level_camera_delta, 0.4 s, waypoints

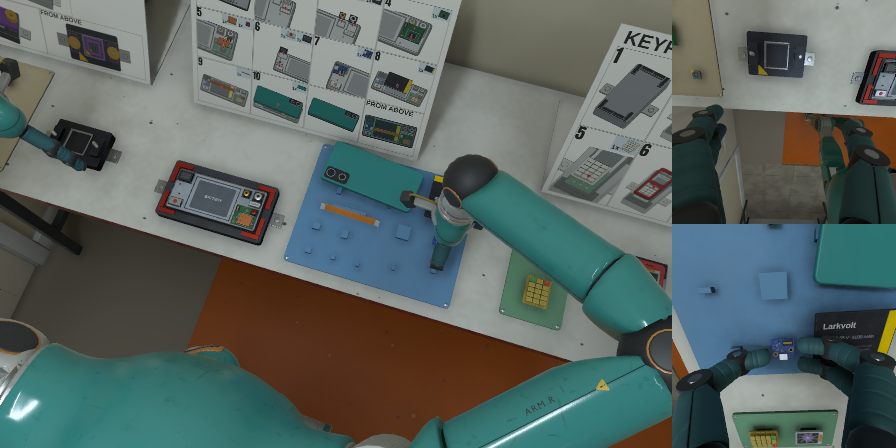R 166 929 296, 0 100 0, 30 0 95, 25, tips 0 -22 130, 12 20 131, -12 21 131. L -472 804 399, 1 100 0, 96 -1 -29, 126, tips 0 75 145, 12 -74 147, -12 -74 147. Base. Camera 1794, -1 94 33, 100 1 0

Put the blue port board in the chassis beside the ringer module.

R500488500500500500501t500500500i500500500m500500500 L500500500 B500500500
